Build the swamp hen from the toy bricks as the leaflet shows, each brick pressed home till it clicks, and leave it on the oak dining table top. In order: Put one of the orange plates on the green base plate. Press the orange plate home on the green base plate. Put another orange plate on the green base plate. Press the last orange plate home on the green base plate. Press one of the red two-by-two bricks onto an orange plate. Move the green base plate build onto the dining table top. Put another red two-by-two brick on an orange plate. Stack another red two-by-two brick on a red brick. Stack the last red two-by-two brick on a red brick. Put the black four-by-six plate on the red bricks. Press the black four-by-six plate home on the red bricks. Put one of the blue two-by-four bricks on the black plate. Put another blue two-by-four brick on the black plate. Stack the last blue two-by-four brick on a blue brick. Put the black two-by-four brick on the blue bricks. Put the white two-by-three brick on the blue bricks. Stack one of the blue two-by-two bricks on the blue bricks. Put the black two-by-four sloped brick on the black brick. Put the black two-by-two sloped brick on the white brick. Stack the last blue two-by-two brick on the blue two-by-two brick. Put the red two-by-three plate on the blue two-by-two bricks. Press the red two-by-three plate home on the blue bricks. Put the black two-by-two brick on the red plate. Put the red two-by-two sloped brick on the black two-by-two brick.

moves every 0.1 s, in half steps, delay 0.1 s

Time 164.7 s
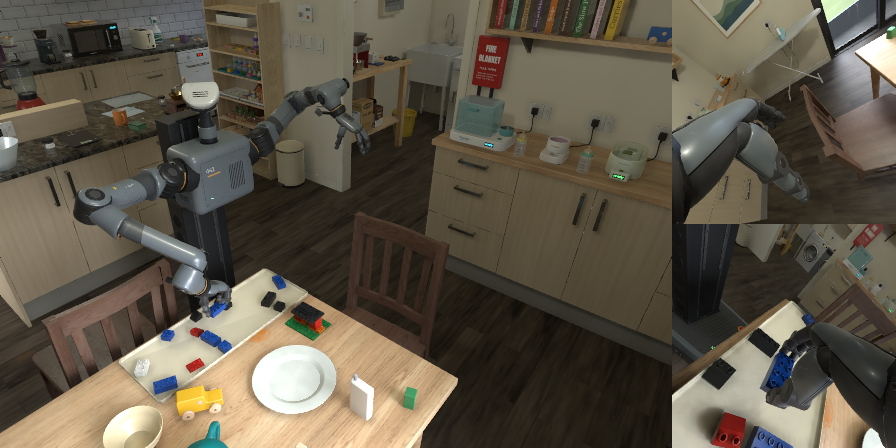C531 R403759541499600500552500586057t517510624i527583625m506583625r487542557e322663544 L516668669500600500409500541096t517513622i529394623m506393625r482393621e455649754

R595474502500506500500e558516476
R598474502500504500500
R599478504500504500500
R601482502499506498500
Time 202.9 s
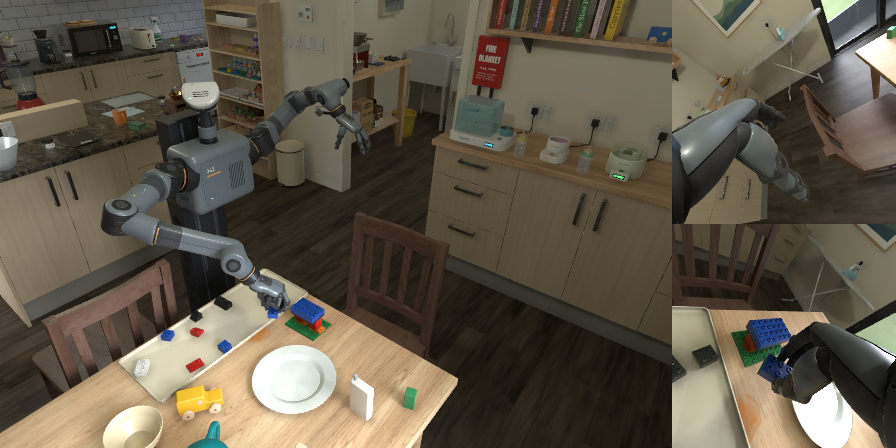C531 R454747528499600501600501492025t516527623i525568625m506568625r487542557e344669536 L516668669500600500409500541096t517513622i529394623m506393625r482393621e455649754

R602496517497558500500e592540499
R601498515496556498500e599538506
R588500513497552497500
R570504512499546498500
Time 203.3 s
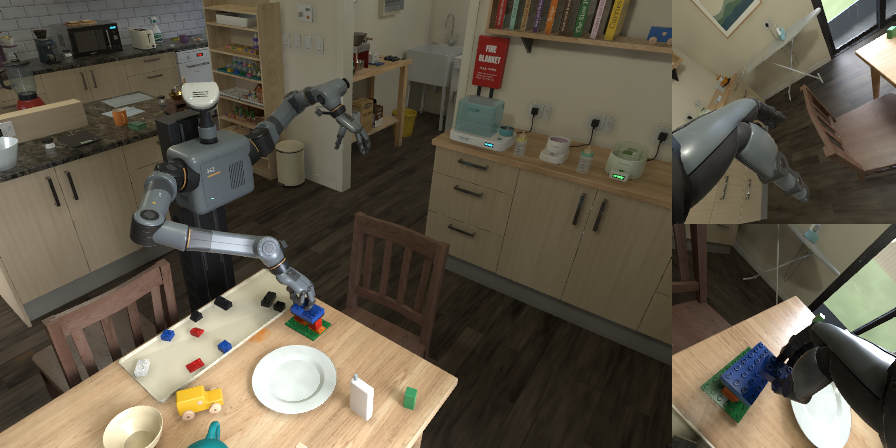C531 R476746532500600501588501453025t516527623i525568625m506568625r487542557e363677536 L516668669500600500409500541096t517513622i529394623m506393625r482393621e455649754

R545512507497528500500
R523522502497510500500
R506518498500502500500
hold
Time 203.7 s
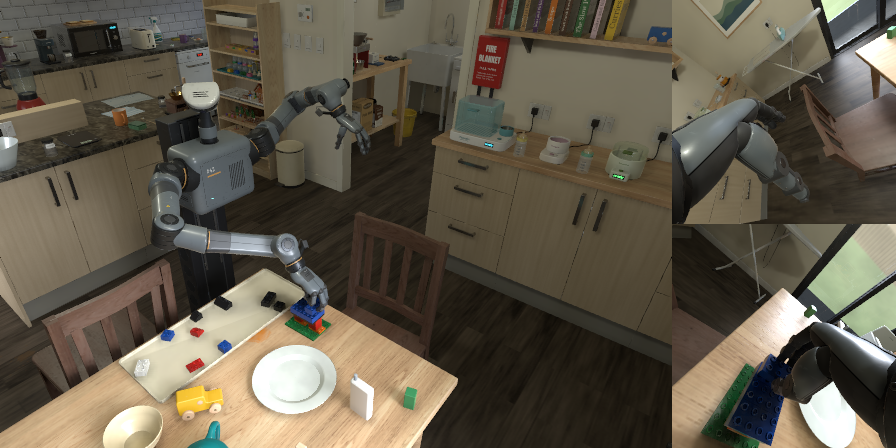C531 R485749533500600501579500439025t516527623i525568625m506568625r487542557e375682539 L516668669500600500409500541096t517513622i529394623m506393625r482393621e455649754

R500500500t507538484r500501500
hold
hold
R497506500499500498500
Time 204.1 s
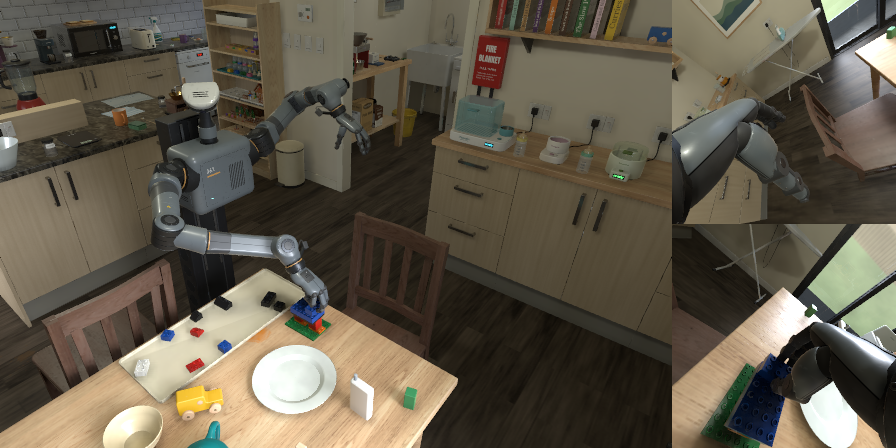C531 R485749533500600501579500439025t517526623i525568625m506568624r486543557e376683539 L516668669500600500409500541096t517513622i529394623m506393625r482393621e455649754

R496510501497498497500
R496510501
R498508501
R500506500
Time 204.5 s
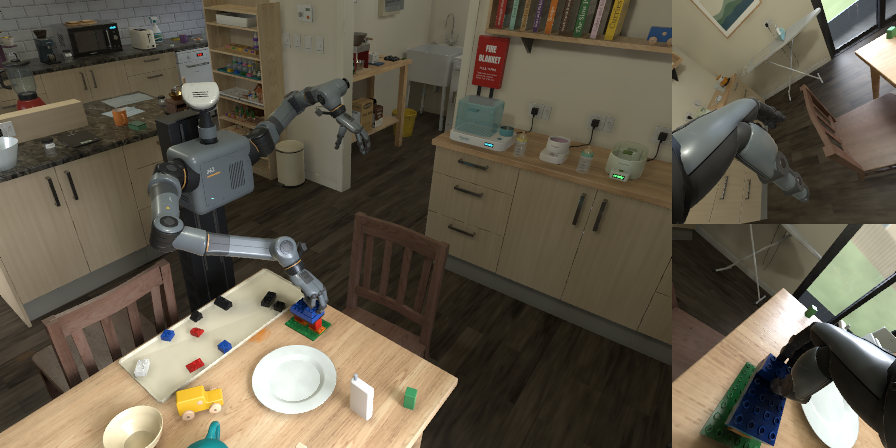C531 R484751533501600499580498439025t517526623i525568625m506568624r486543557e375684539 L516668669500600500409500541096t517513622i529394623m506393625r482393621e455649754

hold
hold
R500504500502498499500
R500502500502496499500
R502502499500496500500
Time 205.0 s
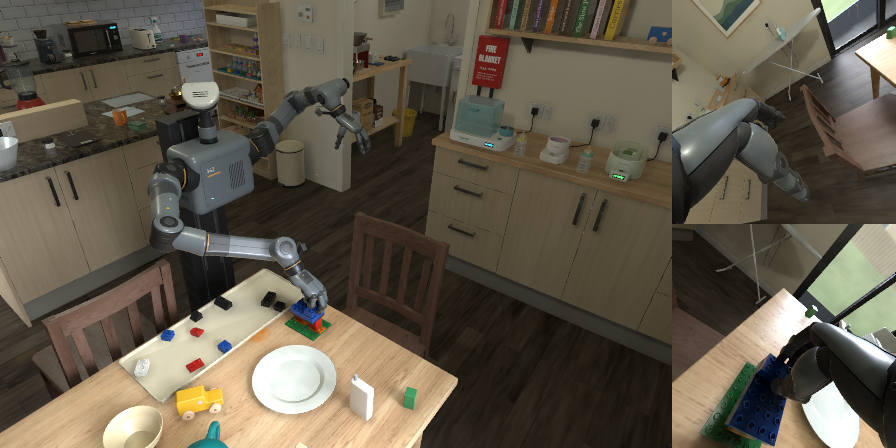C531 R484751533502600500580498440025t517526623i525568625m506568624r486543557e374684539 L516668669500600500409500541096t517513622i529394623m506393625r482393621e455649754

Rt505537484m500482492
hold
R500506500
R500512500
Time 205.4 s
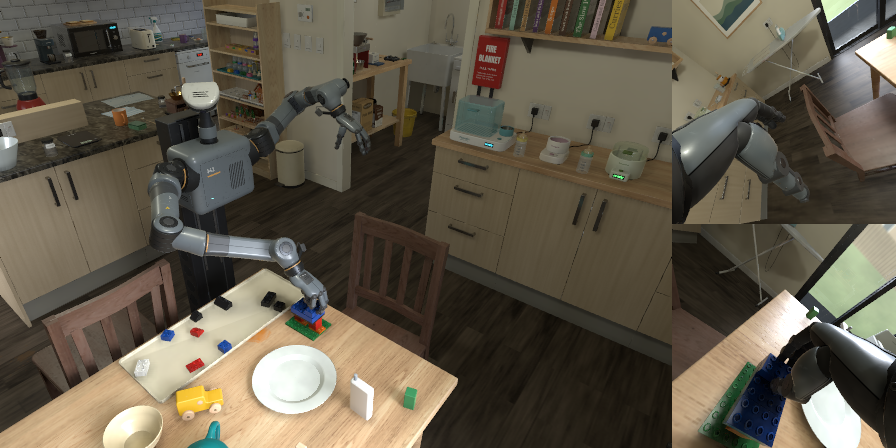C531 R484751533502600500581498441025t518526623i525568625m506567624r486543557e374684539 L516668669500600500409500541096t517513622i529394623m506393625r482393621e455649754

R500520500
R503528497
R505536496
R505538496
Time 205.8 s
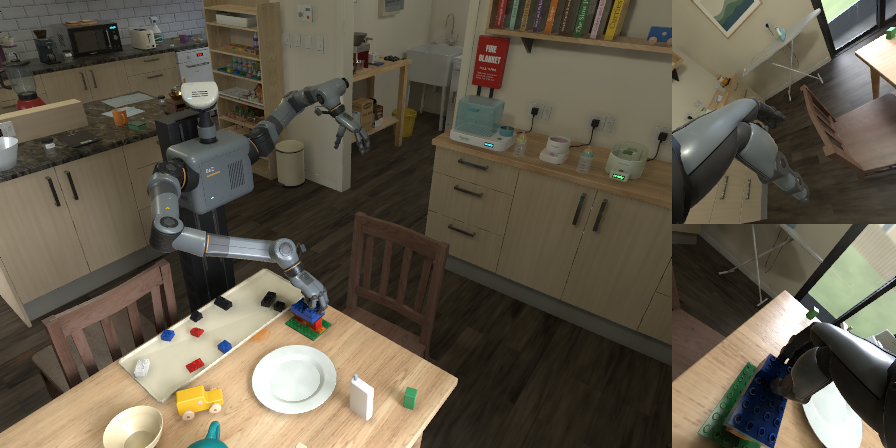C531 R485752533503600499581497441025t517526623i525567625m506567624r486543557e375685539 L515668670500600500409501541096t517513622i529394623m506393625r482393621e455649754

R502538496
R500538497
hold
R496538501
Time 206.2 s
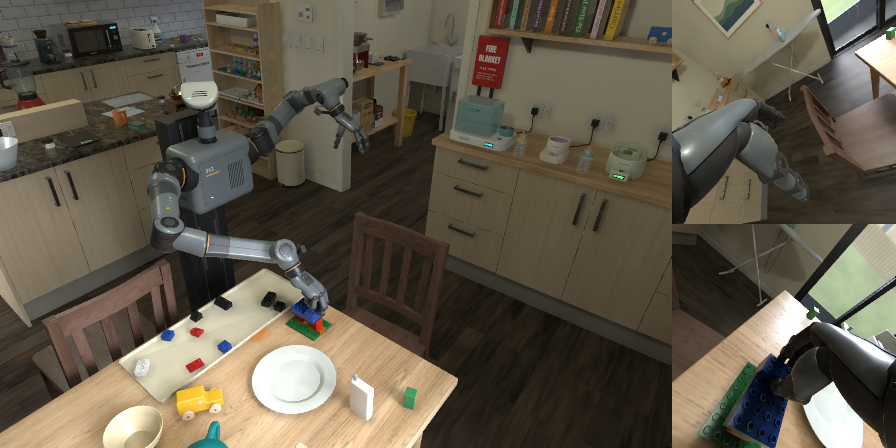C531 R485753533503600499581497441025t517525623i525567625m506567624r486543557e375686539 L515668670501600499409501541096t517513622i529394623m506393625r482393621e455649754

R493540504e497504500
R493540504e497504500
Re497516503
R496536501
